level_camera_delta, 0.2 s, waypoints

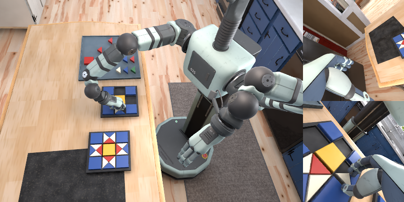R -104 982 618, 0 100 2, 99 0 12, 26, tips 12 20 104, 21 59 105, 5 59 105, -9 36 46. L 173 610 251, 1 100 0, 82 -1 57, 81, tips 13 10 103, 18 -89 104, 3 -89 105, -11 -90 102. Base. Camera 1021, 7 82 56, 100 -8 0

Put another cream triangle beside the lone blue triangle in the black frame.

R499497499500500500501t501499500i500500500m500500500r500500500 L501494501499500501500 B500500500
